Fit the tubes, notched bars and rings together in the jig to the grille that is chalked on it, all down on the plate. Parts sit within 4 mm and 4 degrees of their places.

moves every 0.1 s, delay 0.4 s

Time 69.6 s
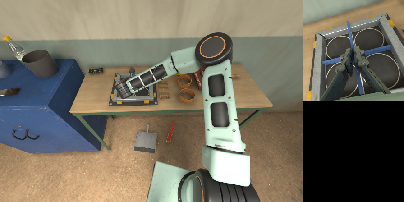C552 R472639398499561579600500502005e546550332

R501501500501500500500
R501503500
R501505499
R500505499
R500505500
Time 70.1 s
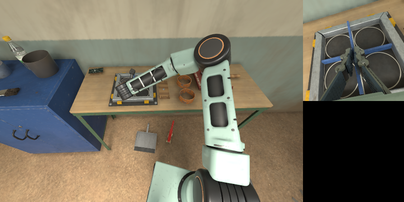C552 R472640399499561579600500502005e546550333

R500505500
R500504500
R500504500
R500505500
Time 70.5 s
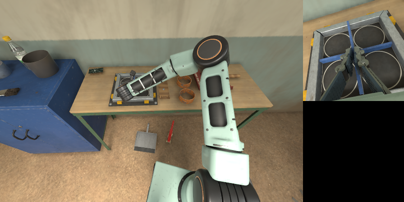C552 R472642398499561579600500502005e545552333

R500505500
R500505500e500507503
R500505500
R500505500
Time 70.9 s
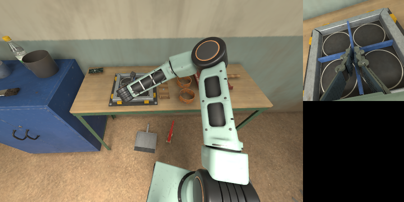C552 R472645399499561579600500502005e545553334

R500504499
hold
hold
R500501500500500500512
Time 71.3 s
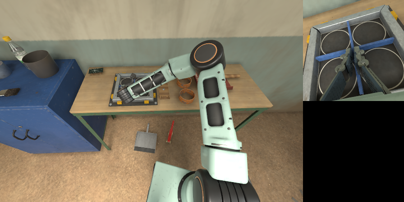C552 R472647399499561579600500502005e545556335

hold
hold
hold
R500495500
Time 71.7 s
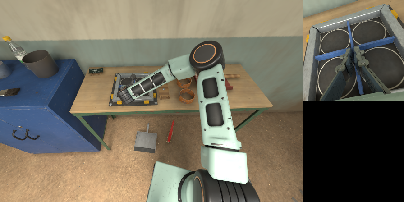C552 R472648399499561579600500502006e544556335

R500487500
R500476498
R501466495e507477489
R510465496500503500512e511477488
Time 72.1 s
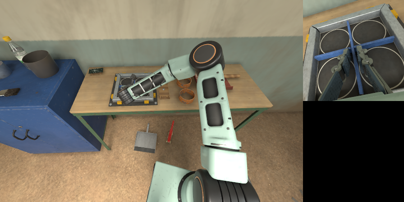C552 R472648399499561579600500502018e544556335

R527472500500508500500e515479488
R540482505500511500525e517484489
R546491507500512500500e518490492
R549496508500513499518e517494493
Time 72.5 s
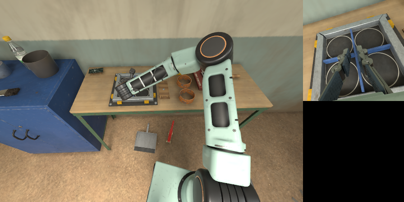C552 R473636397499561580600500502018e546549332

R550497509500514499500e516495494
R550497509500514500523e515496494
R550496509501514500500e515496493
R550497509501514500523e514497493
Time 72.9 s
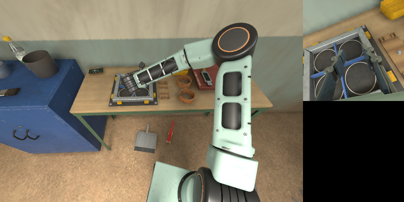C552 R491629399512561579599500485046e554542327

R549496509500514499500e514497494
R550496509500514499524e514498495
R548497508501513500500e513499495
R549497508501514500523e512500495
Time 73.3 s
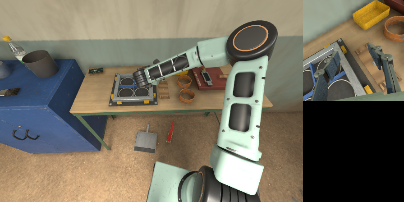C552 R510628402526560575594500467073e561539324

R550496508500514499500e512501495
R545500508500512499518e510503497
R539506507500511500500e508506501
R527512505500508500500e505509504
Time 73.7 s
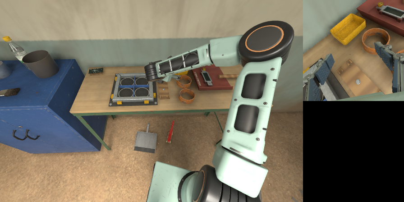C552 R535626406543560568584500446105e568539321

R513515502e502510506
R503512500e500508505
R500506500
hold
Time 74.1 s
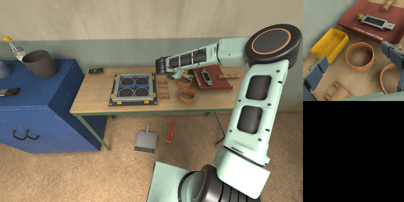C552 R554627409555560559573500432126e572540320

hold
R504505504500501500489
R509512509
R511519512
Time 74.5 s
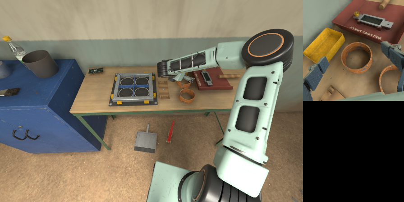C552 R556632409556560558572500431126e573543321

R509523511
R506521507e503517508
R502516502
R501509500
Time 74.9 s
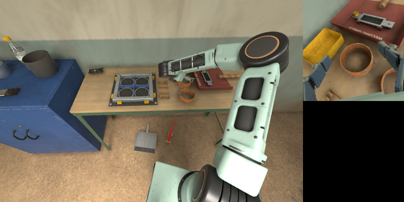C552 R558635411556560557571500430115e573545322

hold
hold
R500500499500500500474
hold
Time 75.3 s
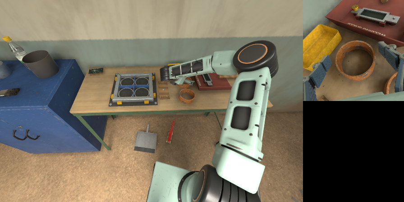C552 R560643414556560557572500430115e574552326

hold
hold
hold
hold
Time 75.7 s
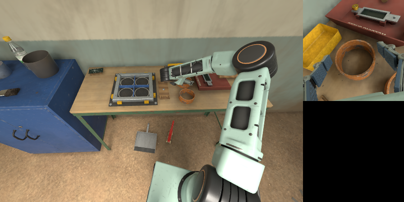C552 R560644414556559558572500430108e574552326

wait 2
R499491499
R497482497
R491472494
R483470491e494483493
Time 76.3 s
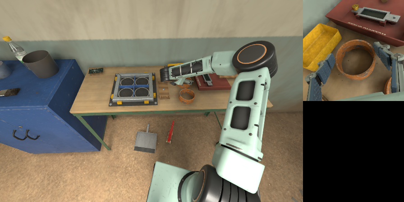C552 R560644414556559558572500430098e574552326

R469478495e485493502
R457490500e474503512
R451498503e468509516
R451500504e467512516
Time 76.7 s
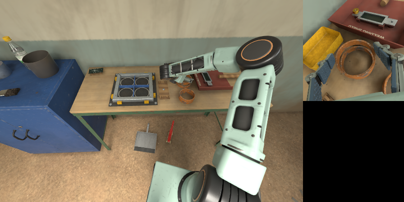C552 R559637412556560558572500430098e573547323

R451500504e466512514
R451500504e465511512
R451499504e464513511
R452499504501499501500e464513509
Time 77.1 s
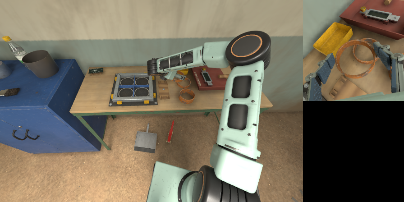C552 R542631412556560557571500430098e564546327

R451500504e462514507
R451499504e460514505
R452500504e460515503
R454501503e459518502
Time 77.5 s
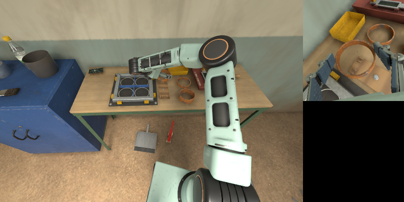C552 R520631414557559557571500430098e548552333

R460508503
R469514502
R482516501
R493514500
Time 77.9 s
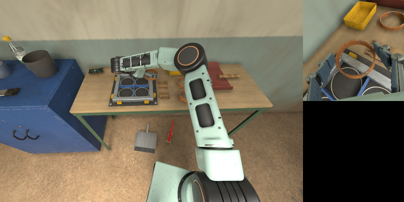C552 R499631417556560557571500430098e530559336

R500509500
hold
hold
hold
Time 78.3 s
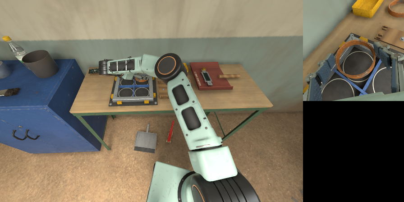C552 R485636418556560558572501430098e517567336

hold
R499501500500501499500
R499503500
R499505500
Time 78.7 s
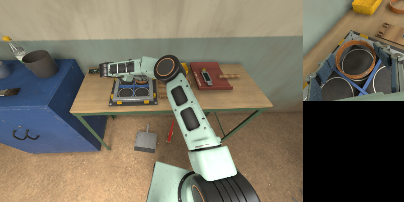C552 R485639418555560558572501430098e517568336

R501505500
R501505501
R500505501
R500504500
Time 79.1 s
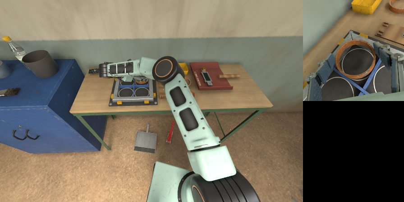C552 R484640418556559557571500430098e516569336

R500504500
R500505500
R499505500e502506501
R500505500
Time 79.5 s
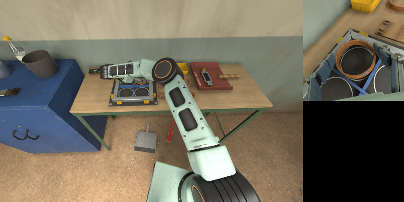C552 R485642418556559557571500430098e515570336

R501505500
R500504500
R499504499
hold
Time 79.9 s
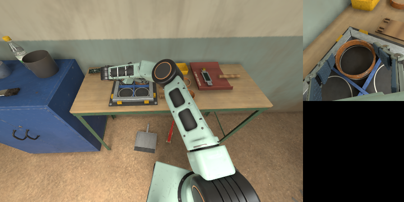C552 R484644418556559558571500430098e515572336

R500500500
hold
hold
R500500500500500500510
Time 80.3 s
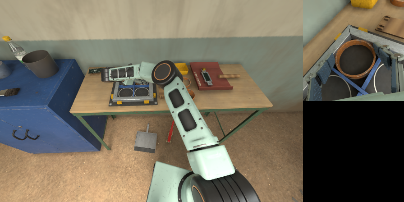C552 R484646418556559558571500430098e515573336

R500500500500500500508
hold
hold
R500499499
R500491499
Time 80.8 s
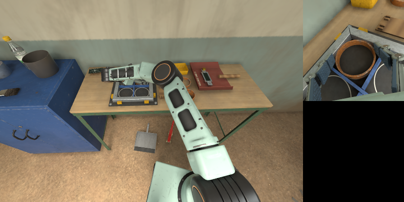C552 R485646418556559558571500430103e515573336

R500481500
R498469498
R499464495499500500503e507480497
R515469494499500501500
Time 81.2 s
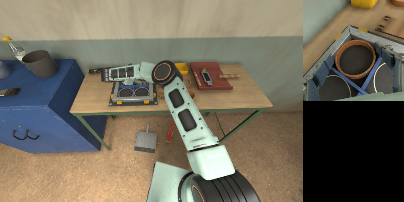C552 R484646418556559557571500430106e515573336

R535481496498500502504
R547492497497500502500
R549498497497500502503e547483499
R551501497497501502500e548486497
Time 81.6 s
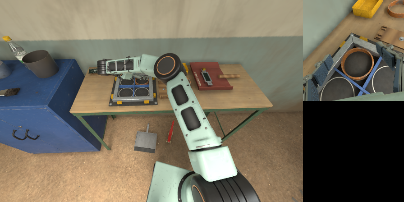C552 R485632417556560558572500430109e517566335

R552501497497501503503e546486494
R550500497497500503500e544486491
R551500497497500502503e542486488
R551500497497501502500e540488487
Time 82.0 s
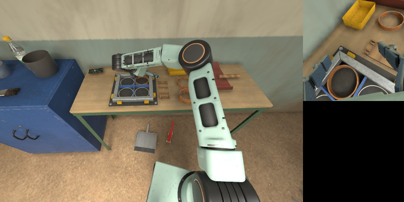C552 R505629414554563556572500431115e535555335

R551501497497501502503e539490485
R550501497497500502500e538491483
R549501497498500502500e536492482
R543505497498500502500e530497485
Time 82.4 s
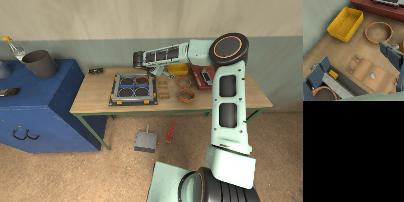C552 R527629413551567553572500431122e555549331

R535511498498500501500
R521515499
R508515500499501500503
R501510500500501500503
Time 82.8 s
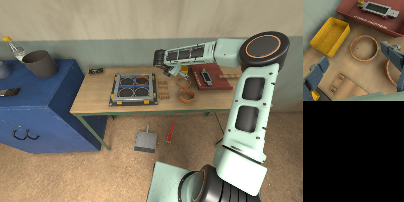C552 R549630411549571551572500431125e572545323

R500504500500500500500
hold
hold
hold
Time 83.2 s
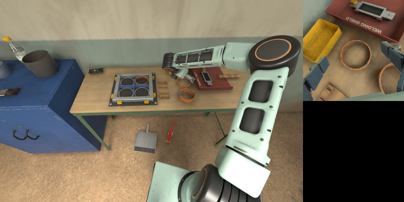C552 R557636410548572549572499430128e579546320

hold
R504506504500500500487
R507513509
R508519510e503516507
R507522508e504518507
R506521505
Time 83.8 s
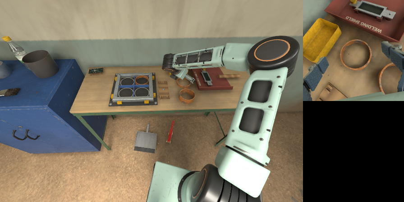C552 R557636410548572549572499430128e578547321

R502516503
R500508501
hold
hold
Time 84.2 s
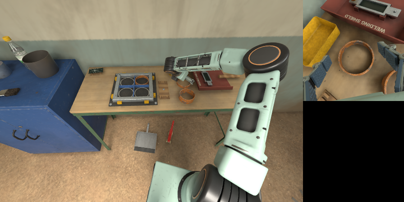C552 R560644414548573549572499430115e579553323

R500500499500501500474
R500500500
hold
hold
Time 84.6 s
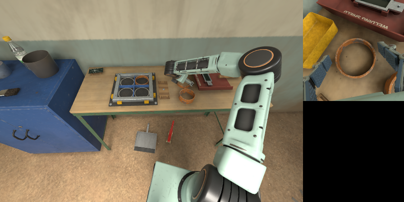C552 R561649415548572549572499430115e579555325

hold
hold
hold
hold
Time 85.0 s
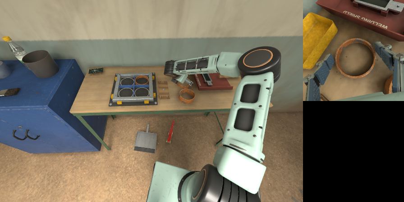C552 R561648415549572549571499430103e579555325

R499490498
R497480496
R493468493e501481490
R486463491e499480490
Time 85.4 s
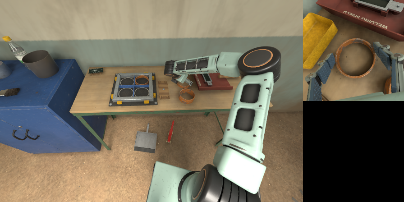C552 R561648415549572549571499430098e579555325

R471470488500500500500
R458483488
R450493489e473498511
R449497489e471503514
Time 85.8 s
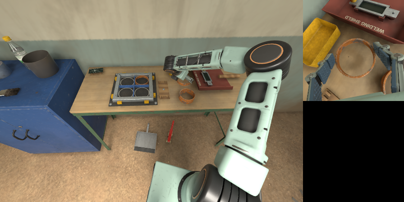C552 R558638412548573549571500430097e579550322

R449499488e469504513
R449500489e468505512
R448500489e466507512
R449499489e465506510
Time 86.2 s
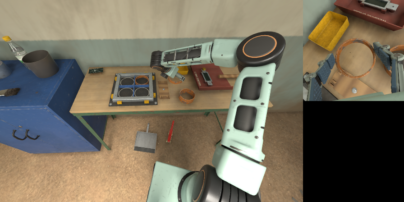C552 R540632408548572549571500430097e571545324

R449499489e464506508
R450499489e463508507
R450499489e462509505
R449499489e460509503
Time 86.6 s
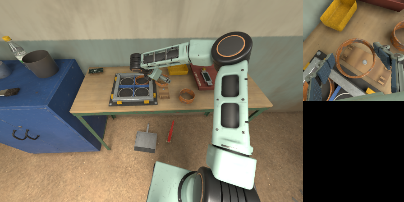C552 R517632403549572549571500430097e556548330

R448499488e459510501
R449499489e458511499
R449499489e457513497
R451500489e458513494
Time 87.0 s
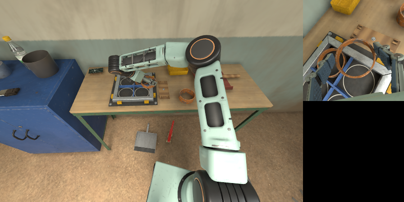C552 R494631399548573549571500430097e539551333

R457506490e462514493
R466513492e469516494
R479516496e481515497
R491516498
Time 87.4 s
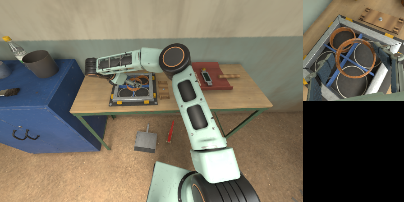C552 R472631394548573549571500430097e520557333

R499509500
R500503500
hold
hold
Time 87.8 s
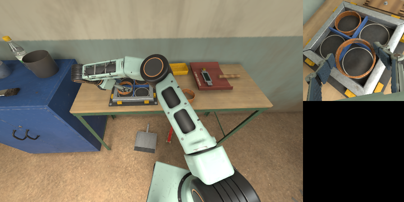C552 R459637392549572549571500430097e506564331

R501501500
R501503500
R501504500
R500504499
R499504499
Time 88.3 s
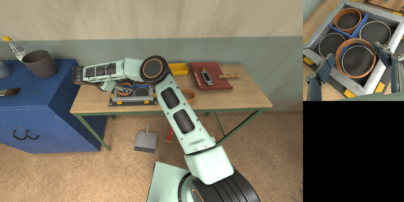C552 R459638392548573549571500430097e505565331

R499505499
R499505500
R500504500
R500504500
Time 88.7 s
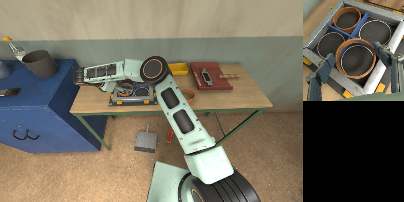C552 R459640392548573549571500430097e505566331

R500505500
R500505500
R500505499
R500505499
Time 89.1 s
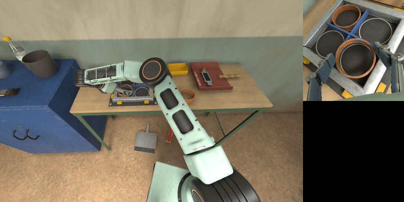C552 R459642392548573549571500430097e505567331

R500505500
R500503500
R500501500
hold
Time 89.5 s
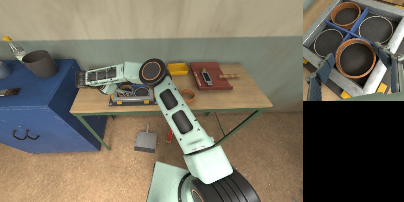C552 R459645392548573549571500430097e504568332

hold
R500500500500500500510
R500500500500500500508
hold
hold
